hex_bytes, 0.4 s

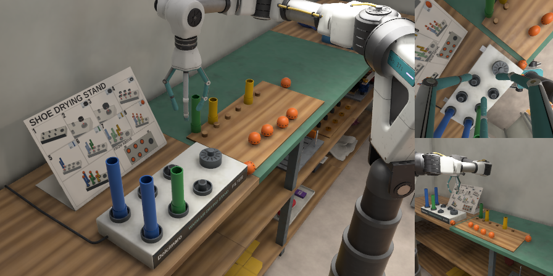R -54 669 1065, -1 100 0, 87 0 -49, 62, tips 0 -37 199, 32 19 200, -33 19 199. Base. Camera 1742, 1 58 81, 100 -1 0

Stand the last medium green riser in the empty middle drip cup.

C375FB86F7FB7EC815A42800800800800800800800800800800800800
